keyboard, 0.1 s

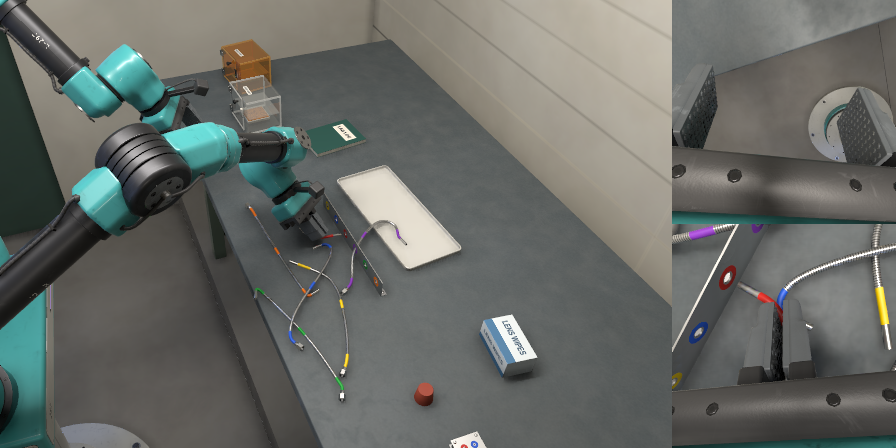R -4 918 948, 62 72 -32, -46 0 -89, 4. L -284 759 1058, 45 88 15, -5 20 -98, 94. Camera 953, 3 69 73, 100 -4 0

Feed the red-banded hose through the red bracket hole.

R> d4 w2 x4
